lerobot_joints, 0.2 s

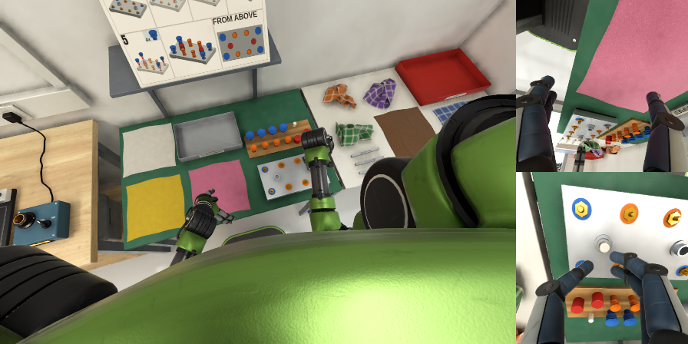R joints 13 -12 109 -33 -81 -113, 389 -344 894, 1 6 -100, -19 98 6, 23, tips 0 -21 146, 12 19 147, -12 20 147. L joints -36 -35 119 -30 -50 -104, 300 83 883, 12 -32 -94, 94 35 0, 126, tips 0 75 145, 12 -74 147, -12 -74 147. Torso joints 750. Base. Head -15 69. Camera 85 -14 1730, 35 -9 -93, -26 -97 0
{"right_j1.pos": 12.9, "right_j2.pos": -12.2, "right_j3.pos": 109.0, "right_j4.pos": -33.3, "right_j5.pos": -81.0, "right_j6.pos": -112.5, "right_grip.pos": 18, "right_thumb_x.pos": 0.0, "right_thumb_y.pos": -20.9, "right_thumb_z.pos": 145.8, "right_index_x.pos": 11.5, "right_index_y.pos": 19.2, "right_index_z.pos": 146.6, "right_middle_x.pos": -11.5, "right_middle_y.pos": 19.5, "right_middle_z.pos": 146.5, "left_j1.pos": -35.7, "left_j2.pos": -34.6, "left_j3.pos": 119.1, "left_j4.pos": -30.4, "left_j5.pos": -49.8, "left_j6.pos": -104.0, "left_grip.pos": 100, "left_thumb_x.pos": 0.0, "left_thumb_y.pos": 75.2, "left_thumb_z.pos": 145.4, "left_index_x.pos": 11.5, "left_index_y.pos": -74.1, "left_index_z.pos": 146.5, "left_middle_x.pos": -11.5, "left_middle_y.pos": -74.1, "left_middle_z.pos": 146.5, "t1.pos": 750.4, "forward.pos": 0.0, "left.pos": 0.0, "turn_left.pos": 0.0, "pan.pos": -14.9, "tilt.pos": 68.7}

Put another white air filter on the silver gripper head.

{"right_j1.pos": 11.6, "right_j2.pos": -7.4, "right_j3.pos": 105.5, "right_j4.pos": -33.8, "right_j5.pos": -83.5, "right_j6.pos": -112.7, "right_grip.pos": 19, "right_thumb_x.pos": 0.0, "right_thumb_y.pos": -21.6, "right_thumb_z.pos": 145.8, "right_index_x.pos": 11.5, "right_index_y.pos": 19.0, "right_index_z.pos": 146.9, "right_middle_x.pos": -11.5, "right_middle_y.pos": 19.9, "right_middle_z.pos": 146.6, "left_j1.pos": -35.7, "left_j2.pos": -34.6, "left_j3.pos": 119.1, "left_j4.pos": -30.4, "left_j5.pos": -49.8, "left_j6.pos": -104.0, "left_grip.pos": 100, "left_thumb_x.pos": 0.0, "left_thumb_y.pos": 75.2, "left_thumb_z.pos": 145.4, "left_index_x.pos": 11.5, "left_index_y.pos": -74.1, "left_index_z.pos": 146.5, "left_middle_x.pos": -11.5, "left_middle_y.pos": -74.1, "left_middle_z.pos": 146.5, "t1.pos": 750.4, "forward.pos": -0.1, "left.pos": 0.1, "turn_left.pos": 0.0, "pan.pos": -14.9, "tilt.pos": 68.7}
